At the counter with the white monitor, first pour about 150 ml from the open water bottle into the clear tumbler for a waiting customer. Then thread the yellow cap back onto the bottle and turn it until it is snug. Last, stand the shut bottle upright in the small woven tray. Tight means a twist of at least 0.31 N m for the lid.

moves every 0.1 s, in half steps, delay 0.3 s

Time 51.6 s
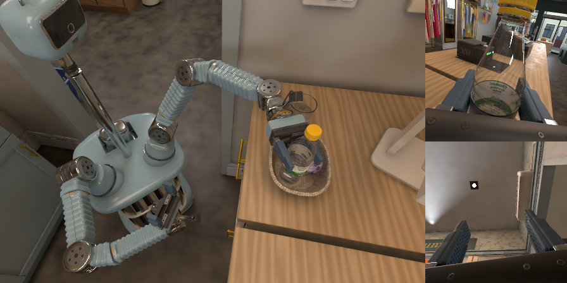C557 R461648302501400500534500594084e385713276 L552623311522500403403500478062e478639418

L497500503
hold
hold
L497498500500500500522
hold
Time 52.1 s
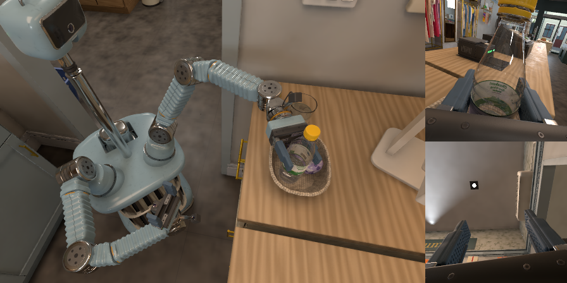C557 R461648302501400500534500594084e385713276 L552624312522500403403500478062e478639419

hold
hold
L496496505
L494494513
L491490526
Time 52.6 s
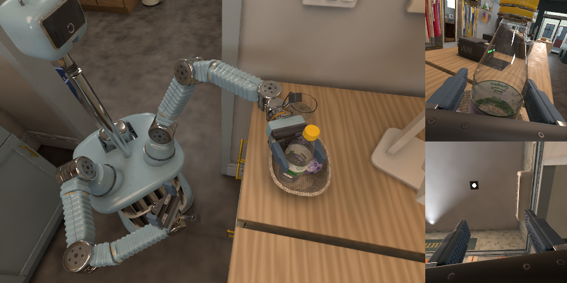C557 R461648302501400500534500594084e385713276 L552625312522500403403500478084e478639419

L489488541
L486482556
L482476566
L481470574
L481466571
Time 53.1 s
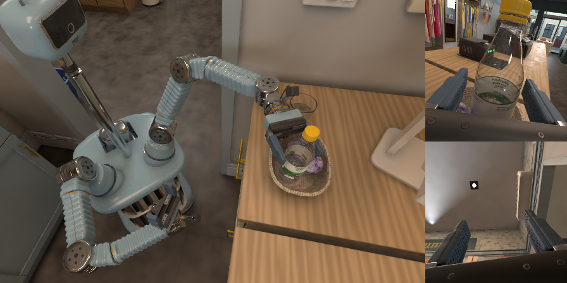C557 R461648302501400500534500594084e385713276 L551623320522500403403500478084e472636421

L483468562
L488474545
L492484528
hold
hold
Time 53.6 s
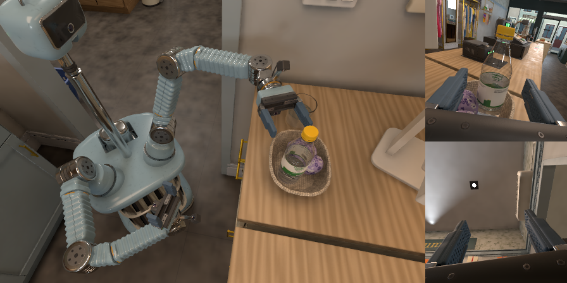C557 R461648302501400500534500594084e385713276 L547617335522500403403500478084e462633424

hold
hold
hold
hold
hold
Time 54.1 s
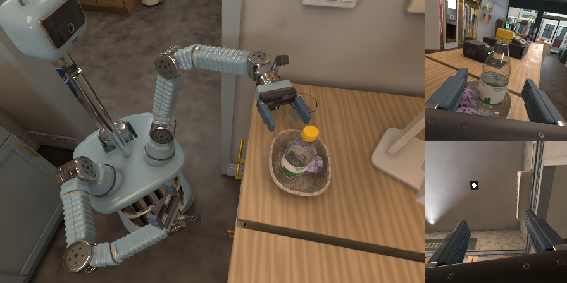C557 R461648302501400500534500594084e385713276 L547616337522500403403500478084e461633424

hold
hold
hold
hold
hold
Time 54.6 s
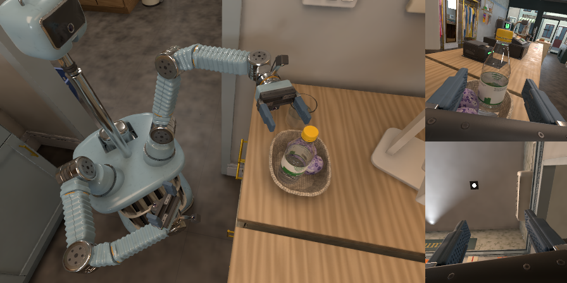C557 R461648302501400500534500594084e385713276 L547616337522500403403500478084e461633424

hold
hold
hold
hold
hold
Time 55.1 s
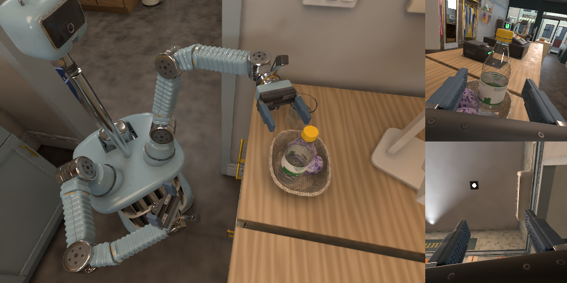C557 R461648302501400500534500594084e385713276 L547616337522500403403500478084e461633424

hold
hold
hold
hold
hold
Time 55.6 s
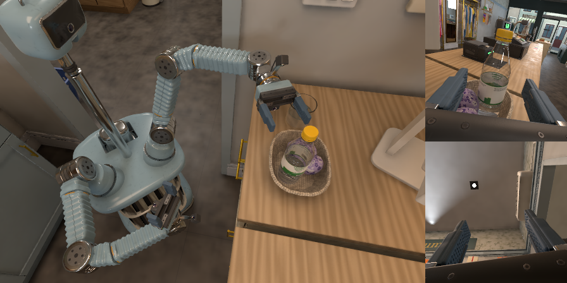C557 R461648302501400500534500594084e385713276 L547616337522500403403500478084e461633424

done
